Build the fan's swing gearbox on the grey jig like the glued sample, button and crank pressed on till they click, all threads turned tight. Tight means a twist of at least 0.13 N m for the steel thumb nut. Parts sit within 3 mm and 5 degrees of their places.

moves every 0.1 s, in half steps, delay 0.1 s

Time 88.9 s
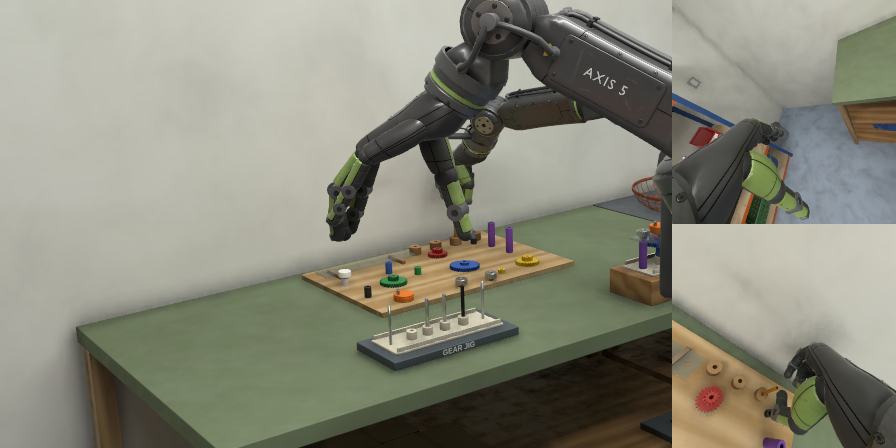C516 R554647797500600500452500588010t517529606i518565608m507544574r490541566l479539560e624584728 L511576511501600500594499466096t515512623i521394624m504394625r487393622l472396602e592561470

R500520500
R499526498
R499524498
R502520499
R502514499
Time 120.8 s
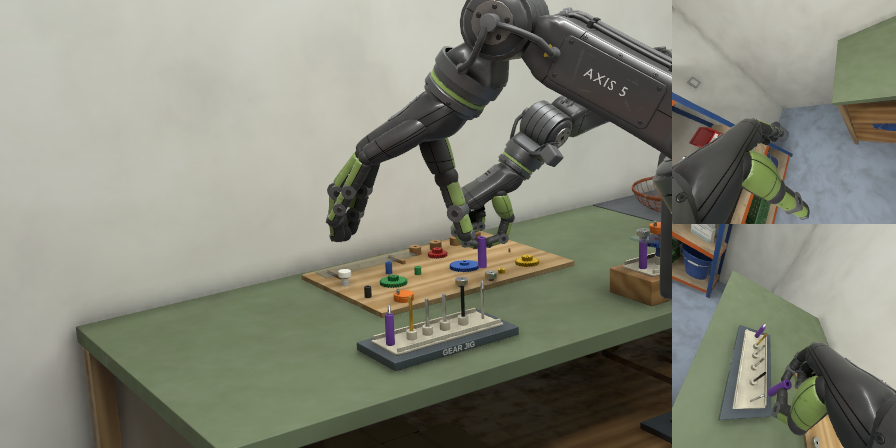C516 R551635681495600499401495491003t518532607i518556609m507545564r490542558l479540553e638577729 L511576511501600500594499466096t515512623i521394624m504394625r487393622l472396602e592561470

hold
R500504500
R498514501t498501499i501494496r500501499l500501499
R498522501
R499524503
R501524502
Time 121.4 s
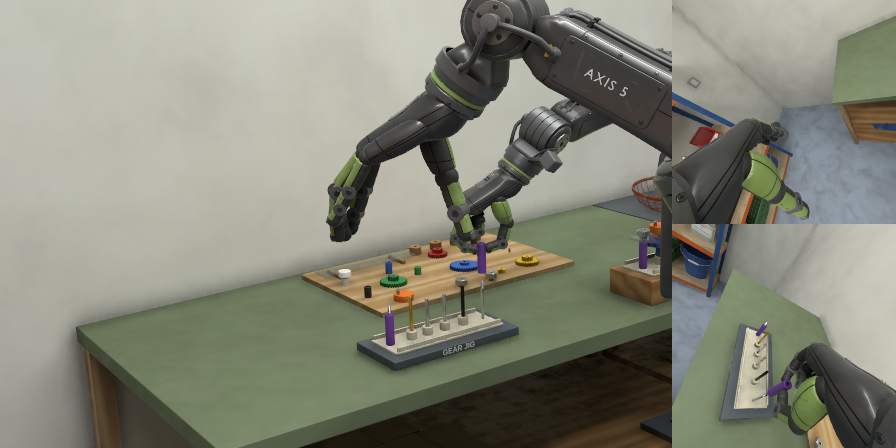C516 R551639681496600499401495491003t516532607i519555609m507545564r490542557l478541552e637578729 L511576511501600500594499466096t515512623i521394624m504394625r487393622l472396602e592561470

R501518502
R500512500
hold
hold
hold
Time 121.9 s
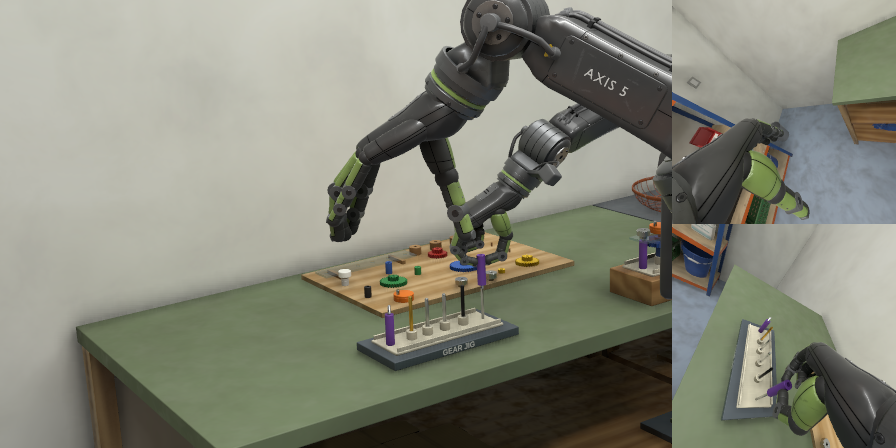C516 R551642681495600499401495491003t516532607i519555609m507545564r490543557l478541552e636579729 L511576511501600500594499466096t515512623i521394624m504394625r487393622l472396602e592561470

hold
hold
R502498503
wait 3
R501514502
R501528502
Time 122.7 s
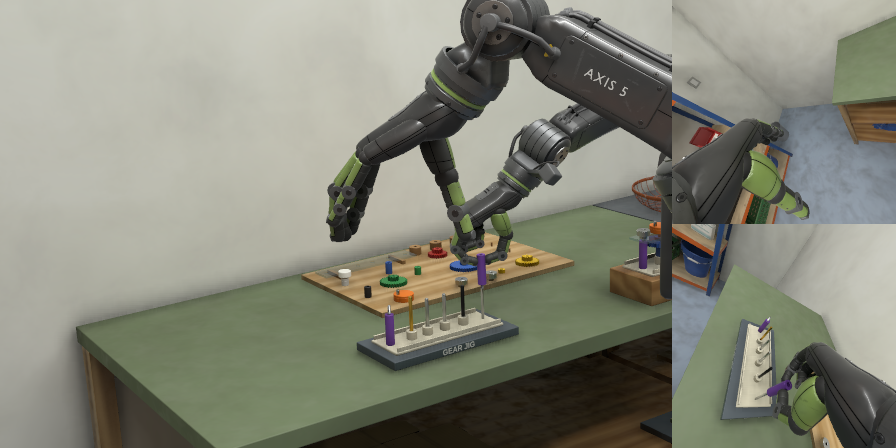C516 R551644681495600499401495491003t516532607i519555609m507545564r490543557l478541552e637580729 L511576510501600500594499466096t515512623i521394624m504394625r487393622l472396602e592561470

R503540501
R501544502
R501544502
R501538502
R499530503e488504500
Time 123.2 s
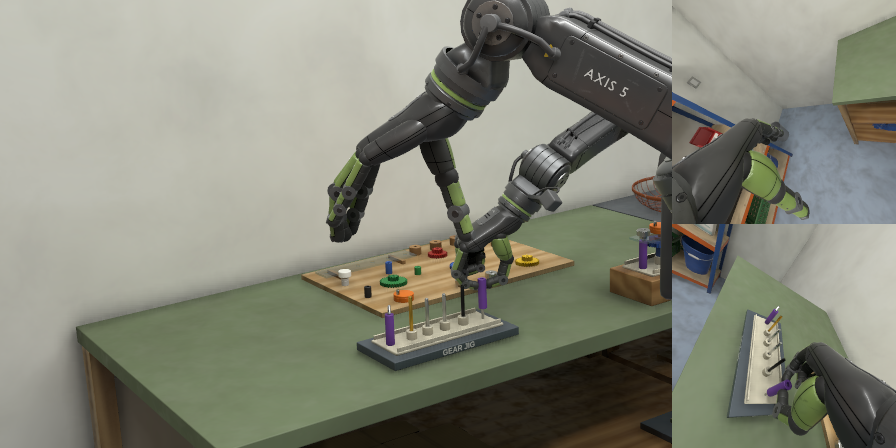C516 R551654681496600499401495491003t516532607i519555608m507545564r490543557l478541552e634583729 L511576510501600500594499466096t515512623i521394624m504394625r487393622l472396602e592561470

R501520502
R501508502
hold
hold
Rt500501499i501497498
Rt500499500i500499500
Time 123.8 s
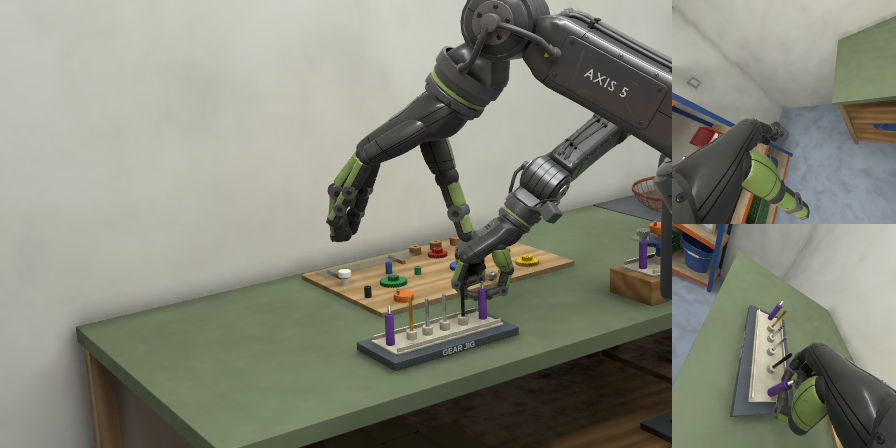C516 R551657681495600499401495491003t517532606i519555608m507545564r490543557l478541552e633584729 L511576510501600500594499466096t515512623i521394624m504394625r487393622l472396602e592561470

Rt500498500i500502500
Rt499495502i499504500
Rt499491500i498512499m500499503r500499502l500500502
Rt500493500i499512499m500499506r500497503l501498503
Rt501499499i499507500m500499507r500498506l501498503
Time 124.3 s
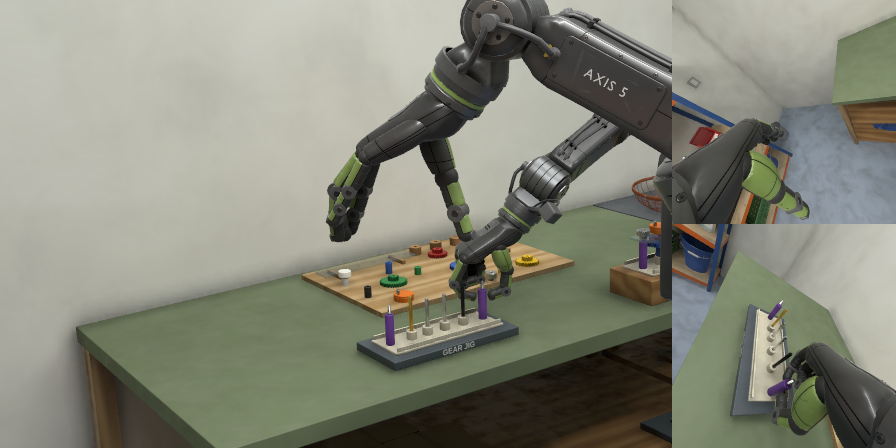C516 R551657681495600499401495491016t516524607i517566608m507544567r490541559l478541553e633584729 L511576511501600500594499466096t515512623i521394624m504394625r487393622l472396602e592561470

Rt501503500i500502500m500500506r500499505l500499502
Ri500499500m500500504r500500504l500500502
Rm500500503r500501503l500500502
R501488502r500500502
R501470502r500500502l500500502
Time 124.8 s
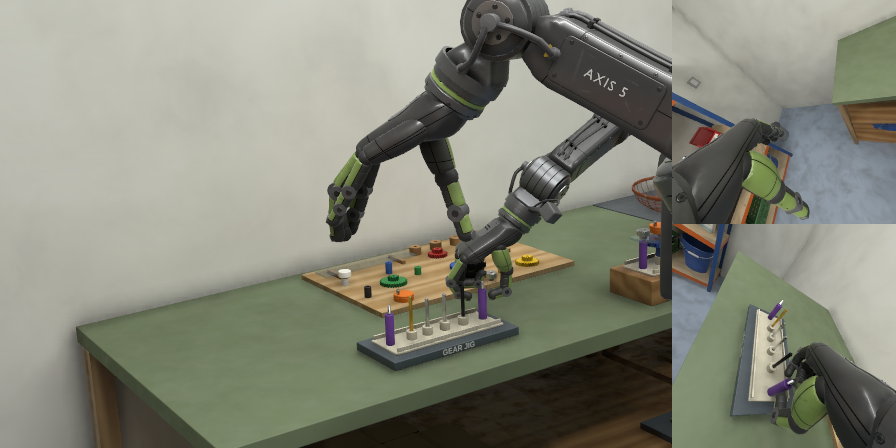C516 R551656681495600499401495491013t517526607i517567608m507543574r490541565l478540557e633583729 L511576511501600500594499466096t515512623i521394624m504394625r487393622l472396602e592561470

R500446500
R502424499l500500502
R502416511500502500500
R499416526499506498500
R500436551499510498500
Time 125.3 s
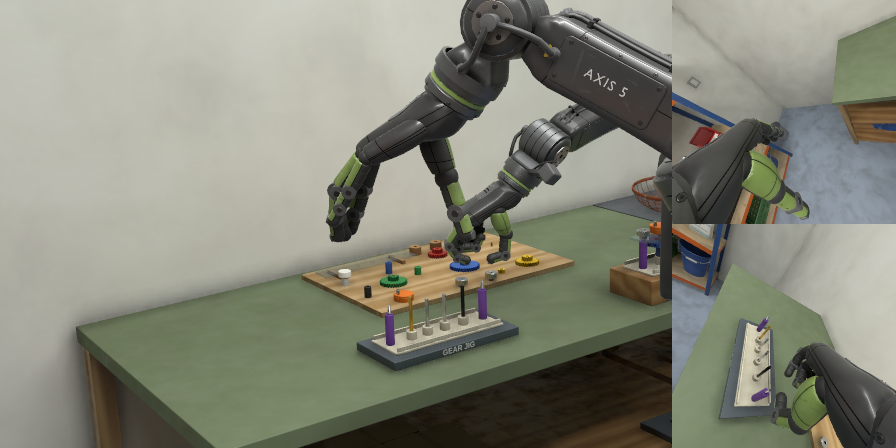C516 R551637683496600499400495493013t517527607i517567608m507543574r490540566l478539559e639578729 L511576510501600500594499466096t515512623i521394624m504394625r487393622l472396602e592561470

R502468581500516500500
R504490600500520500500
R510496606500520500500
R518498604500520500500
R523502600500518500500
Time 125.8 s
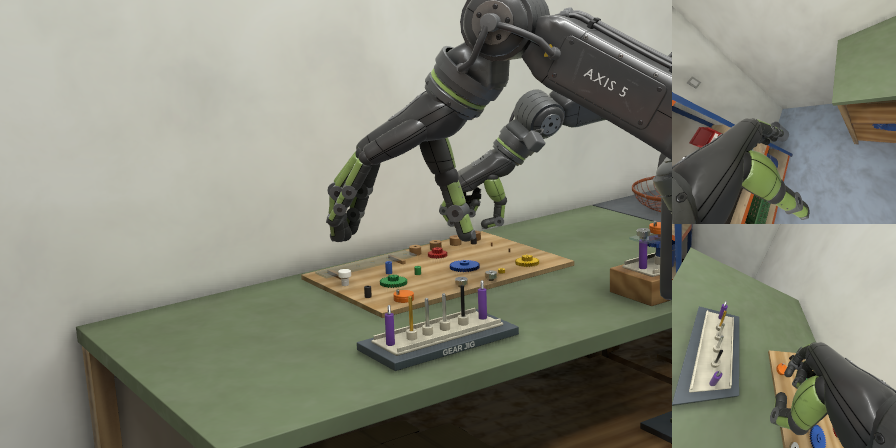C516 R553633711496600499401496512013t517527607i517567608m507543574r490540566l478539559e652579727 L511576511501600500594499466096t515512623i521394624m504394625r487393622l472396602e592561470

R528506597502518499500
R533512597502518499500
R537522592500518500500
R541534587500518500500
R541546580502516499500
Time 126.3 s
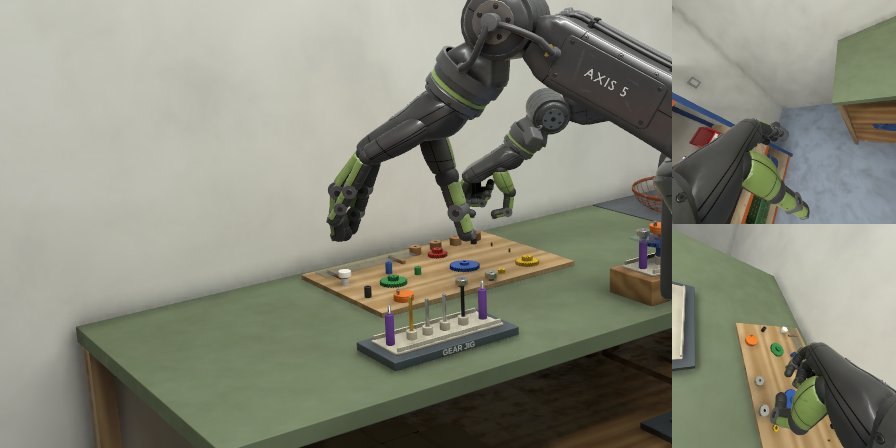C516 R562638734496600500404496526013t517527607i517567608m507543574r490540566l478539559e662580725 L511575511501600500594499466096t515512623i521394624m504394625r487393622l472396602e592561470

R540558570502514499500
R533566555500512500500
R525570538500508500500
R513562522
R504548507
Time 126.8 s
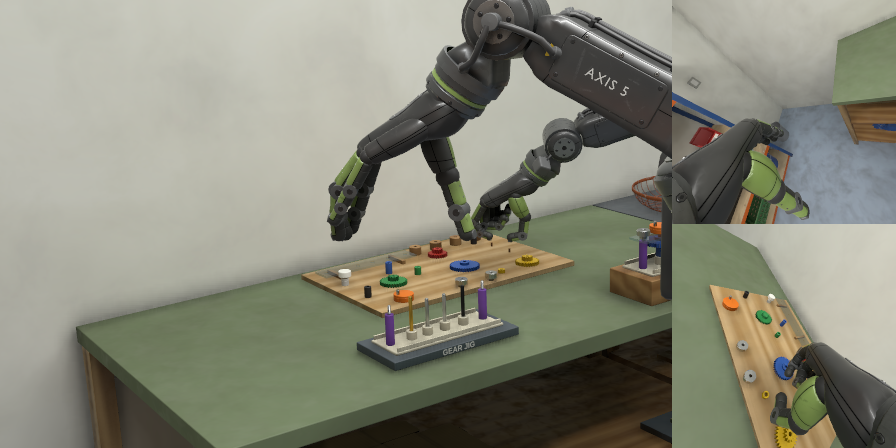C516 R570655747497600501406497535013t517527607i517567608m507543574r490540566l478539559e663581724 L511575511501600500594499466096t515512623i521394624m504394625r487393622l472396602e592561470

R500530500
hold
hold
hold
R500498500
hold
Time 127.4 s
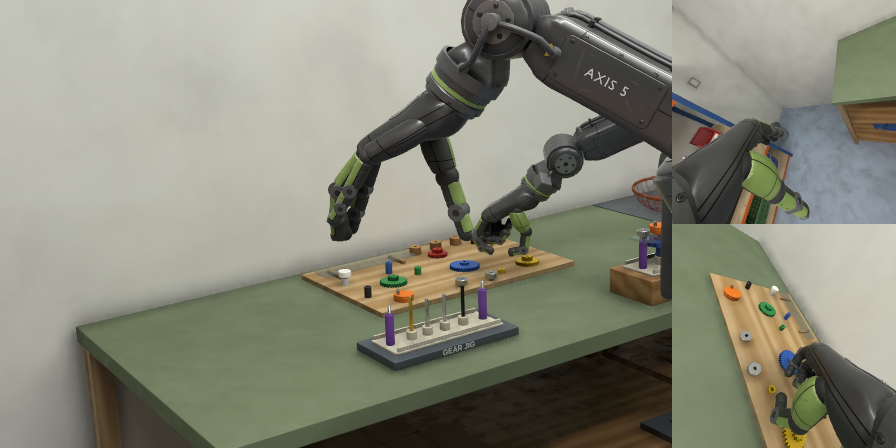C516 R570659747497600501406496535013t517527607i517567608m507543574r490540566l478539559e661581725 L511575511501600500594499466096t515512623i521394624m504394625r487393622l472396602e592561470

R499500498
hold
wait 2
R499508498
R499520498
R499526498
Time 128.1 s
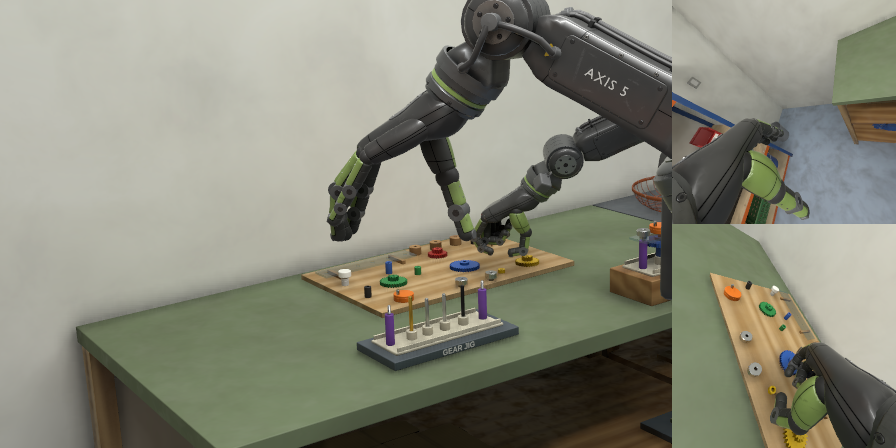C516 R569661747497600501406496535013t517527607i517567608m507543574r490540566l478539559e660581725 L511575511501600500594499466096t515512623i521394624m504394625r487393622l472396602e592561470

R500526500
R500522500
R500516500
hold
R502502499
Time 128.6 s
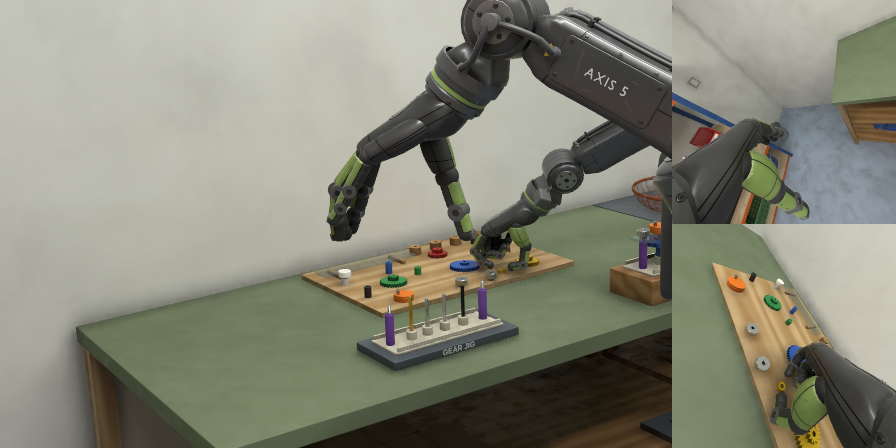C516 R569667746497600501406497535013t517527607i517567608m507543574r490540566l478539559e658582726 L511575511501600500594499466096t515512623i521394624m504394625r487393622l472396602e592561470

hold
R500498500
Rt501505499i501495500
hold
Ri501495500
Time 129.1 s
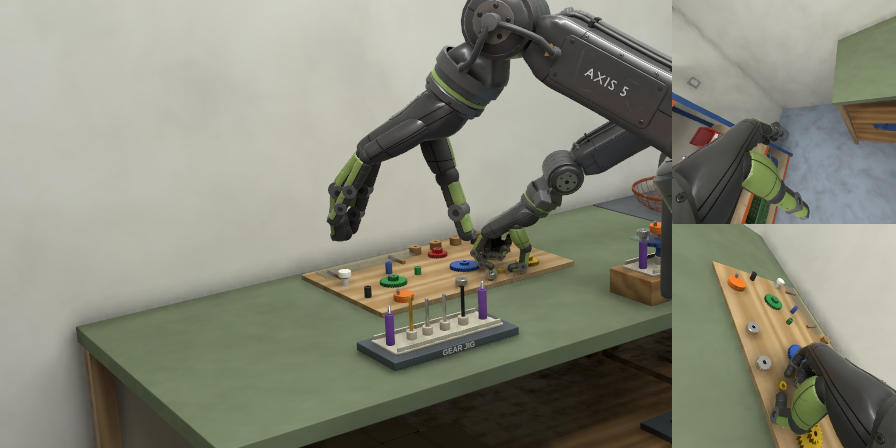C516 R569667747497600501406497535007t518531606i518563608m507543574r490540566l478539559e658582726 L511575511501600500594499466096t515512623i521394624m504394625r487393622l472396602e592561470

Rt500502500i500495500
Ri500495500
Rt500501500i500495500
Rt500503500i501495500
Rt500504500i501495500
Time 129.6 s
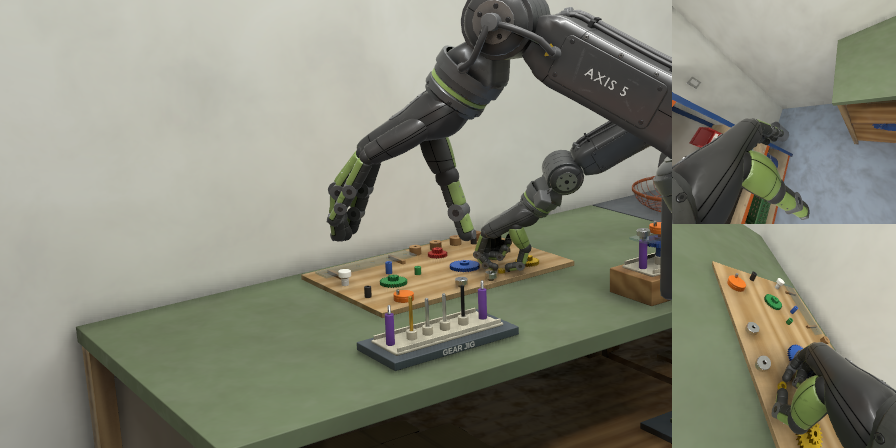C516 R569667746497600501406496535002t518533606i518557608m507543574r490540566l478539559e658582726 L511575511501600500594499466096t515512623i521394624m504394625r487393622l472396602e592561470

Rt500501500i500499500
Rt500502499i500498498m500500499r500500499l501500500
Rt500503498i500496497m500500497r500500497l501500498
R500498500
R500492500t501504498i501495498m500500497r500500497l500500497
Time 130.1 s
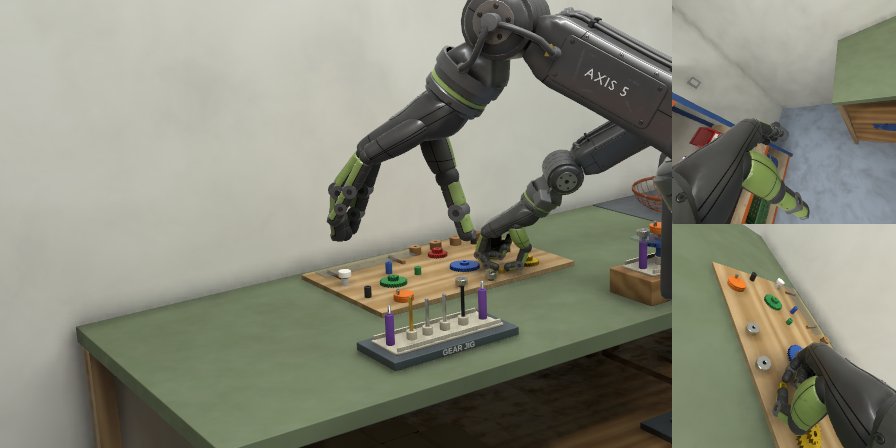C516 R569666746497600501406497535001t517533607i518557608m507543572r490540564l479540558e658582726 L511575511501600500594499466096t515512623i521394624m504394625r487393622l472396602e592561470

R500478500m500500497r500500497
R499464498m500500497l500500498
R490442492t500504498m500500497r500500497l500501498
R480426482
R463420466m500500497r500501498l500501498
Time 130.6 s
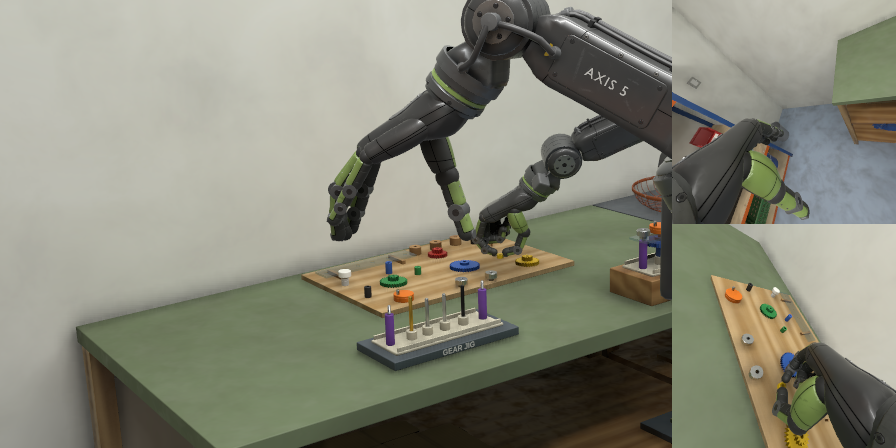C516 R567655745496600501406496535001t518533607i519556608m507543568r491540560l479540554e661581725 L511575511501600500594499466096t515512623i521394624m504394625r487393622l472396602e592561470

R449422451
R437434438
R432448429m500501499r499501499l500501499
R433464419
R434474414500498500500
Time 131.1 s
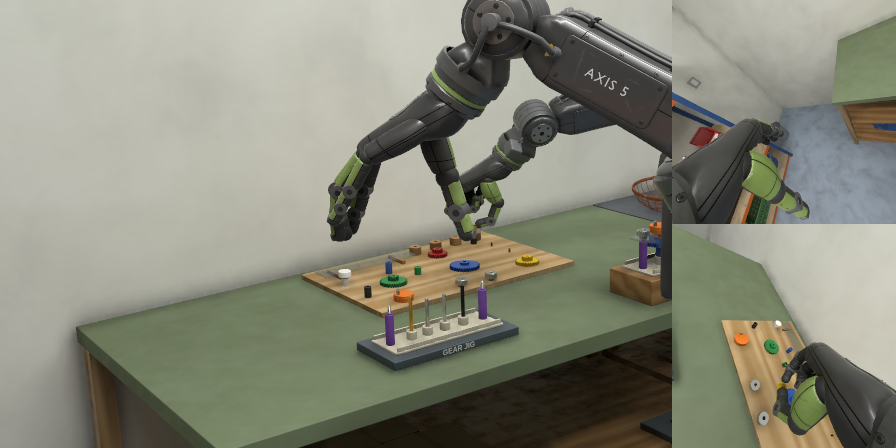C516 R551639728497600501406497535001t518533607i519556608m507544565r490542558l478542553e650580728 L511576511501600500594499466096t515512623i521394624m504394625r487393622l472396602e592561470

R438486409e421494513
R443494406e418494507
R448496403500498500500e415496502
R455500399e412498497
R460498396e410498491
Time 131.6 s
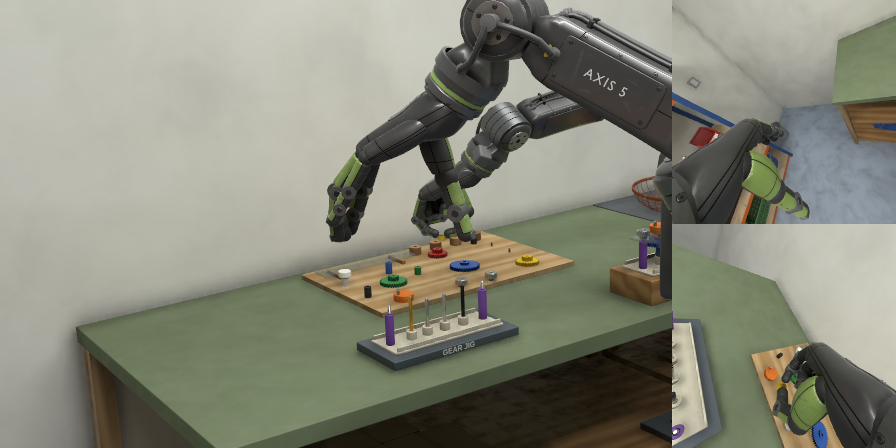C516 R536637702497600501406497533001t518533607i519556608m507544565r490542558l478542553e628579729 L511576511501600500594499466096t515512623i521394624m504394625r487393622l472396602e592561470

R465498395e407498486
R471498394
R476502395497498499500
R484512404
R492522421
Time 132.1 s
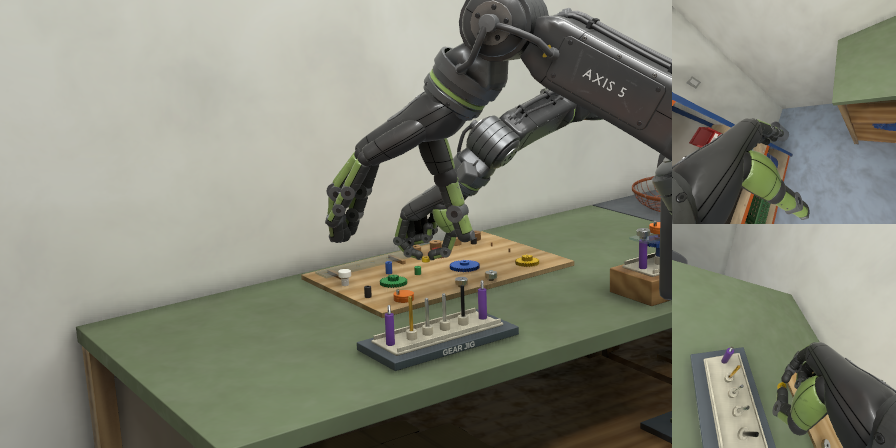C516 R528639672498600500405498532001t518533607i519556608m507544565r490542558l478542553e604581723 L510576510501600500594499466096t515512623i521394624m504394625r487393622l472396602e592561470

R497532453
R500534481e483516491
R503522498e492504495
Re496498498
hold
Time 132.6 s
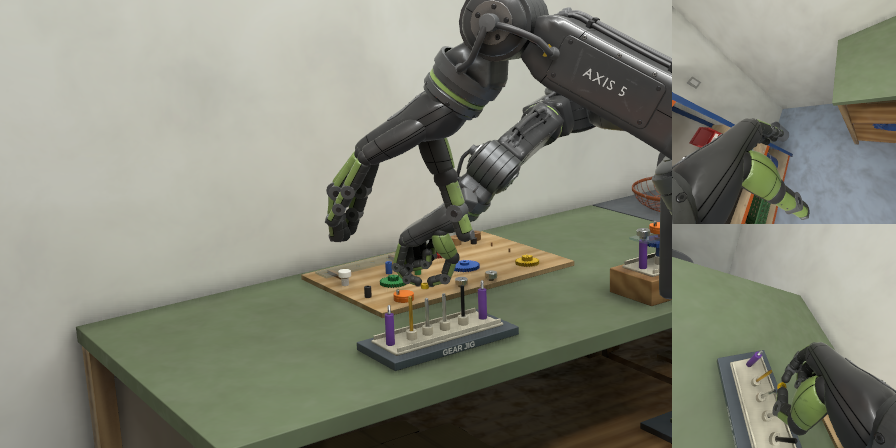C516 R527645667498600500405498533001t518533607i519556608m507544565r490542558l478542553e598584720 L510576511501600500594499466096t515512623i521394624m504394625r487393622l472396602e592562470

hold
R501498502
hold
R502506503
R502518503
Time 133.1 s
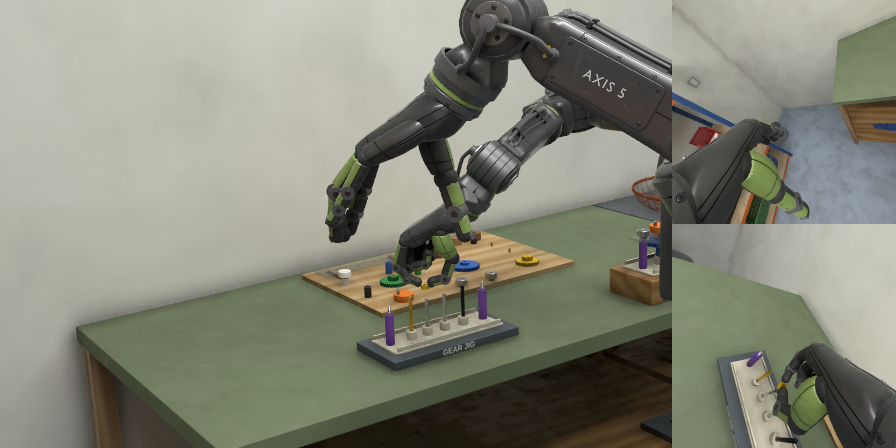C516 R527645667497600500405498532001t518533607i519556608m507544565r490542558l478542553e598584720 L510576510501600500594499466096t515512623i521394624m504394625r487393622l472396602e592562470

R502524503
R502522503
R503516501
hold
hold
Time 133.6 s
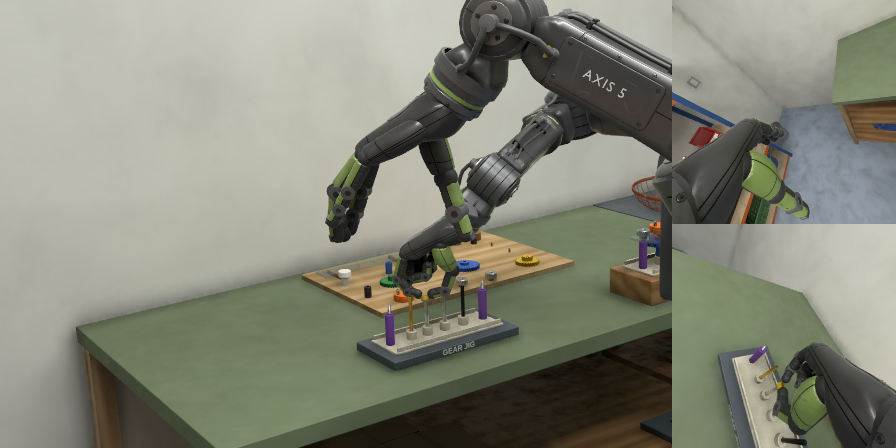C516 R527650667497600500405497532001t517534607i519556608m507544565r490542558l478542553e598587719 L510576510501600500594499466096t515512623i521394624m504394625r487393622l472396602e592562470

hold
R501490502
R503482501
R503484501t501504498i501496498r500501499
Ri500498499
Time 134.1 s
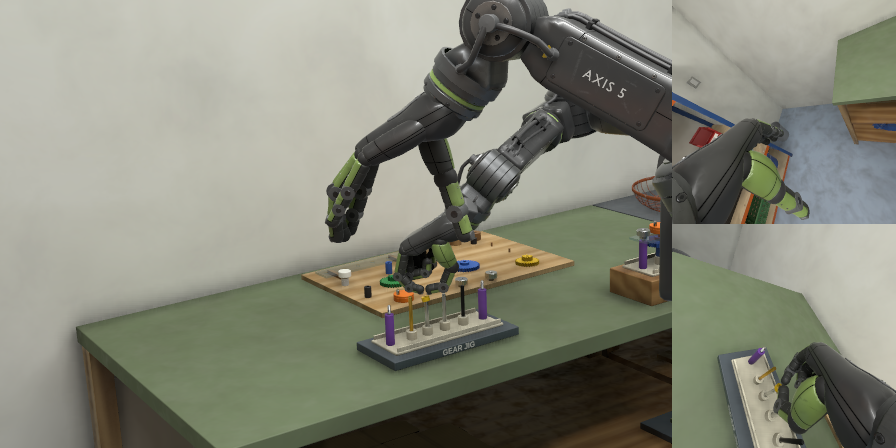C516 R527648667498600500405498532000t518537605i520552606m507544565r490542558l478542553e598586720 L510576510501600500594499466096t515512623i521394624m504394625r487393622l472396602e592562470

Rt500502502i500499502m499499510r500498508l501497507
R502498503t500502502i500499502
R502496503t499494501i498511501m500500505r500499505l500499504
R501492502t499488501i498515500m500500502r500500502l500500502
R503486501t499489500m500500501r500500501
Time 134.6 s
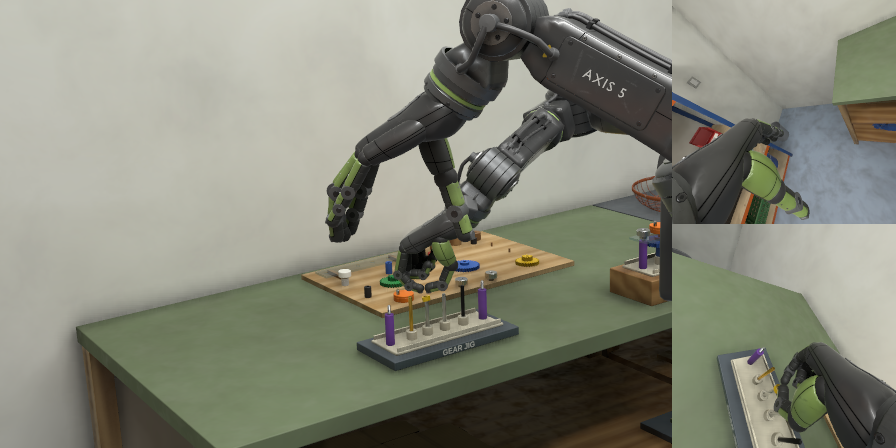C516 R527647668498600500405498533003t518534606i518560608m506543573r490540564l478539558e598585720 L510576510501600500594499466096t515512623i521394624m504394625r487393622l472396602e592562470

R503484501
R503486501
R503490501
hold
hold
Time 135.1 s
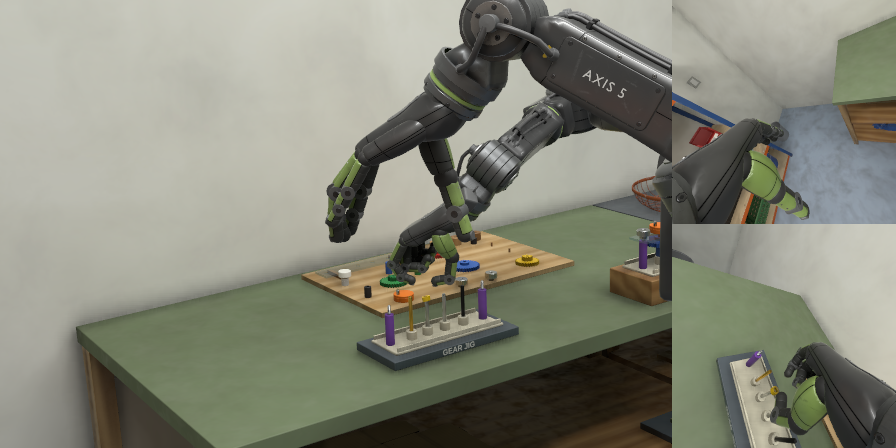C516 R527645667498600500405498532012t517527606i517567608m506543574r490540566l478539560e598584720 L510576510501600500594499466096t515512623i521394624m504394625r487393622l472396602e592562470

hold
hold
hold
R504498502
R505498504
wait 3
R501502502493504492500
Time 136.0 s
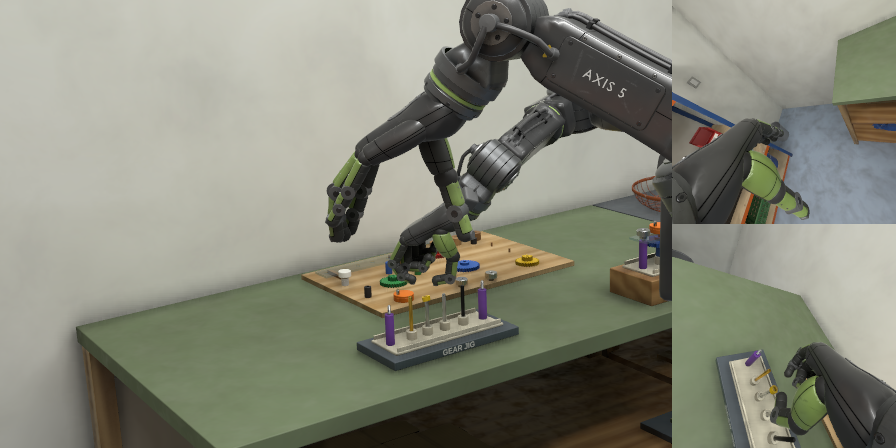C516 R528645668498600500405498532012t517527606i517567608m506543574r490540566l478539560e599584720 L510576510501600500594499466096t515512623i521394624m504394625r487393622l472396602e592562470

R500504504486510485500
R499504505484512482500
R499504505483512480500
R499504505483512480500
R500504504484510482500e493494497
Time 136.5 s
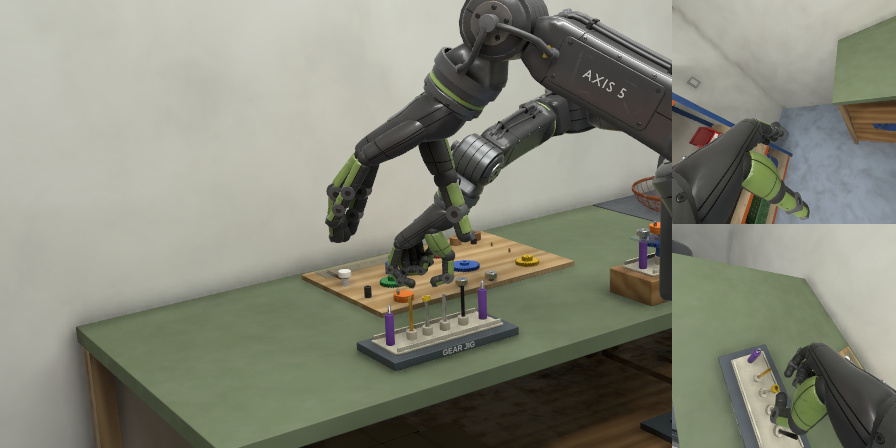C516 R527646668512598487410516540012t517527606i517567608m506543574r490540566l478539560e597584719 L510576510501600500594499466096t515512623i521394624m504394625r487393622l472396602e592562470

R502502503489506490500
R502498503496502498500
hold
R503498501
R504500500
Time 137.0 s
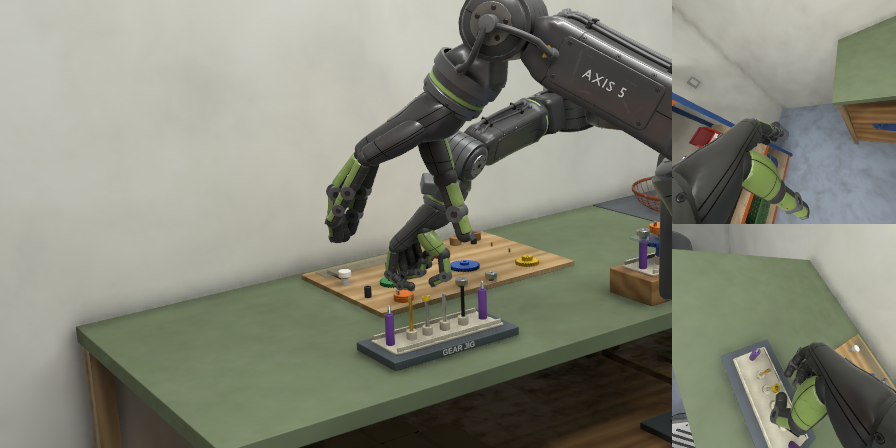C516 R527646668518596481413525542012t517527606i517567608m506543574r490540566l478539560e597583719 L510576510501600500594499466096t515512623i521394624m504394625r487393622l472396602e592561470

R508508498502500503500
R509516495503500505500
R507518496
R504514500
R503508501
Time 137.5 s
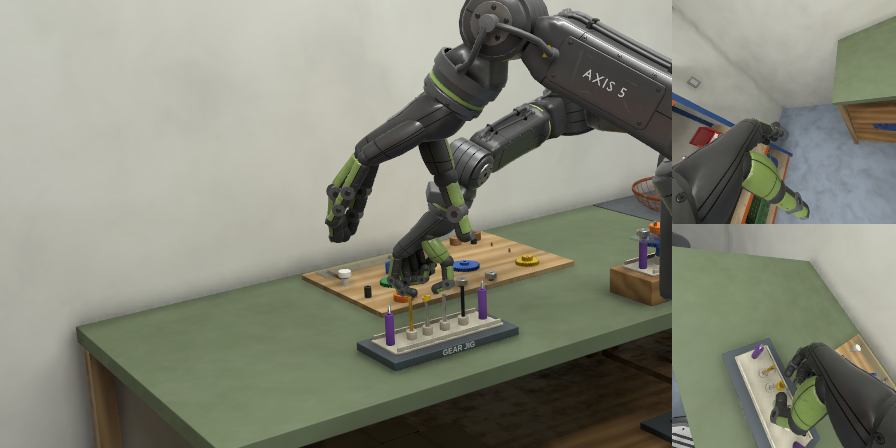C516 R528650667516597482412522543012t517527606i517567608m506543574r490540566l478539560e597585719 L510576510501600500594499466096t515512623i521394624m504394625r487393622l472396602e592561470

hold
hold
R504498502
Rt501505500i501495500
hold
Ri500495500
